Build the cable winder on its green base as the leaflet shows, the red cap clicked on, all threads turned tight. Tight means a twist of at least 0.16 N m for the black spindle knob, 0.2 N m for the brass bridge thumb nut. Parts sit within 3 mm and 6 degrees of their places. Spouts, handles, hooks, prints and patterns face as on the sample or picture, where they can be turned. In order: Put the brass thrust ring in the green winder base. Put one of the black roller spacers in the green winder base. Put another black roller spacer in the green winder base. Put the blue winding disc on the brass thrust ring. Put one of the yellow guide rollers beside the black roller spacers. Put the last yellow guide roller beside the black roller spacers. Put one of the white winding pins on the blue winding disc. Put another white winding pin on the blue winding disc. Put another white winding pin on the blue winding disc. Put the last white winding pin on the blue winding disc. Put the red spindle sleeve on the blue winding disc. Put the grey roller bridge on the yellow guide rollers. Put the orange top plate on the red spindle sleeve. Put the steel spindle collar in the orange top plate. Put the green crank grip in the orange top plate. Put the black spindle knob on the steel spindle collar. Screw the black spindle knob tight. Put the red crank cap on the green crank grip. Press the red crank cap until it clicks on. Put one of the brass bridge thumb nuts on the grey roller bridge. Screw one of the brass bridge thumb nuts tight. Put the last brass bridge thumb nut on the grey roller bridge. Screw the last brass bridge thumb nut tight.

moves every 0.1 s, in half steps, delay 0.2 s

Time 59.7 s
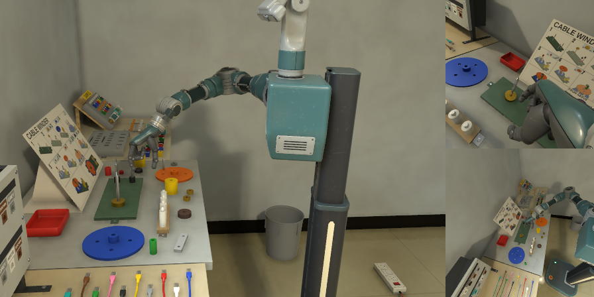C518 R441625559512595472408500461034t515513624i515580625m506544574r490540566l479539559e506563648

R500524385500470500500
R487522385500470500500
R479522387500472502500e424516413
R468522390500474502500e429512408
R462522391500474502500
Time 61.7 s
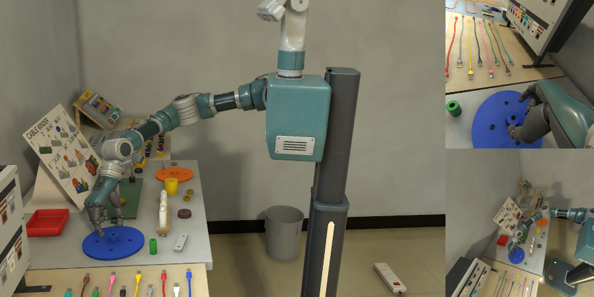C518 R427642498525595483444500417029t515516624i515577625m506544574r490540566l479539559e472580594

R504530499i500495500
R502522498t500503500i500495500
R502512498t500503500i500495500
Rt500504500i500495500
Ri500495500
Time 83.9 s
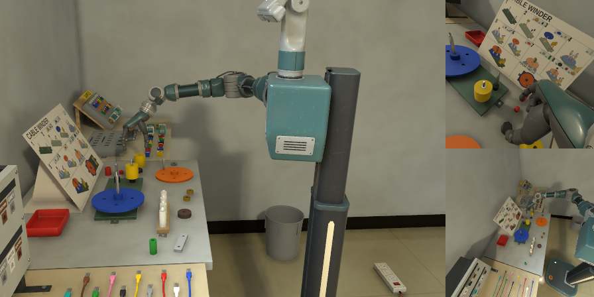C518 R419627632508597476406500466046t515505625i516588625m506543574r490541566l479539560e519567654

R502528565502520500500
R502528537500510500500
R500520512
R502510500502502500500
hold
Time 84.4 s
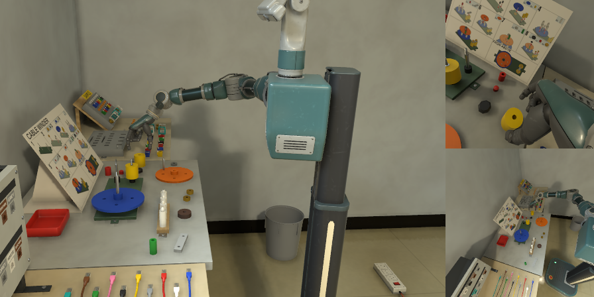C518 R419635649504597475402500482046t515505625i516588625m506543574r490541566l479539560e519570654

hold
hold
R501506496t500501500i500497500
R499516496t500503500i500495500
R499528496
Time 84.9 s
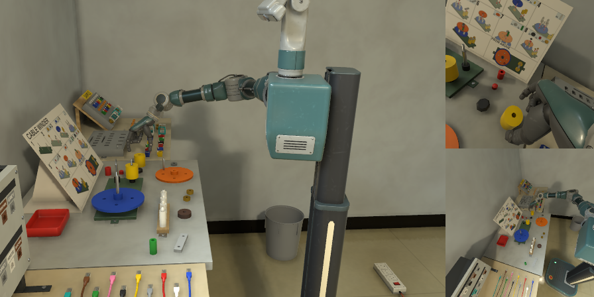C518 R419636649504597476401500483046t515505625i516588625m506543574r490541566l479539560e519570654

R498534498t500503500i499495500
R500532498t500503500i499495500
R502522498t500503500i500495500
R503512496t500503500i500495500
R503502496t500503500i500495500
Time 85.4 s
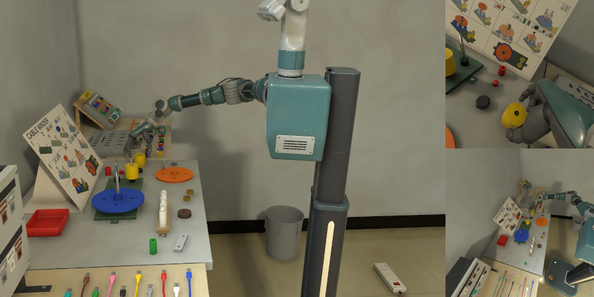C518 R418644649504597476401500483037t515509625i515580625m506543574r490541566l479539560e517574653

Rt500503500i500495500
Rt500504500i500494500
Rt500504500i500495500
Rt500504500i500494500
Rt500505500i500494500
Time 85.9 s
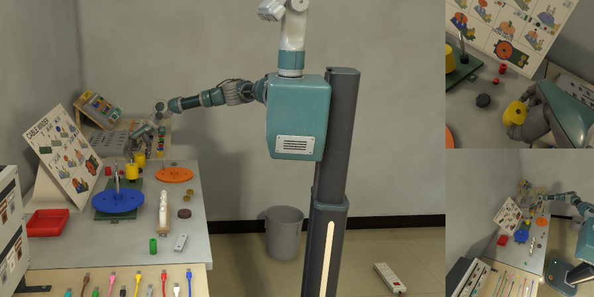C518 R418644649504597476401500483029t515514625i515573626m507543574r490541566l479539560e517574652

Rt500501500i500498500
Rt500507499i501494498r500500499l500500499
Rt501513498i502488497m500500497r500500497l500500497
Rt501517497i502484496
Rm500500497r500500497l501500497
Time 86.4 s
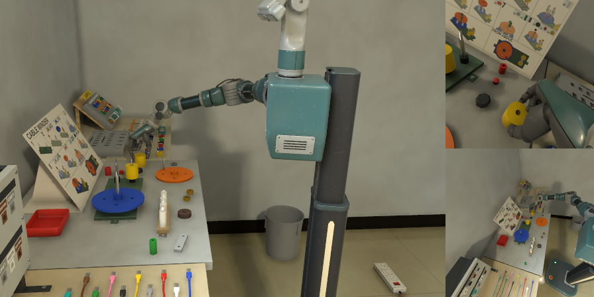C518 R418644649504597476401500483025t515516625i515569625m507543573r490541565l479539559e517574652

Rt501517497i502483496m500500497r500500497l501501497
R503492496500498500500m500500497
R503480496500494500500m500500497r499500497l500500498
R497466481500488500500m500500497r499500497l500500498e492486497
R491452456500482500500e484484496
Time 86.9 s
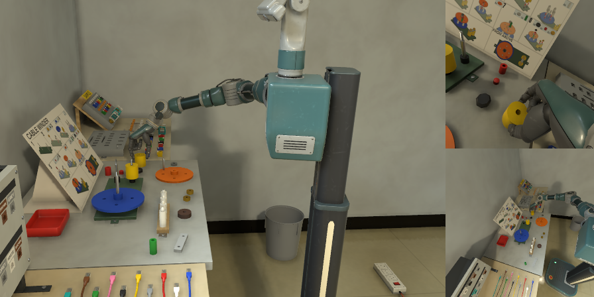C518 R418643649505597476402500481024t515517624i515569626m507543568r490541561l479540554e517574652

R483444427500476500500m500500497r500501497l500501498e475482492
R480442410500472500500e470484487
R478440404500470500500e460482484
R479440402500468500500t502517497m500501498r500501499l500501499
R479440402500468500500
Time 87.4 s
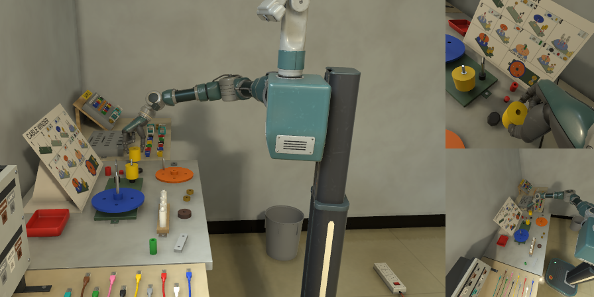C518 R414630632509597478408500462024t515517624i515569626m507543565r490541557l479541552e512569651

R479438402498468500500
R479440402498468500500m500501499r500501499
R479440402500470500500
R482454408500470500500e446484459
R484476419500468500500
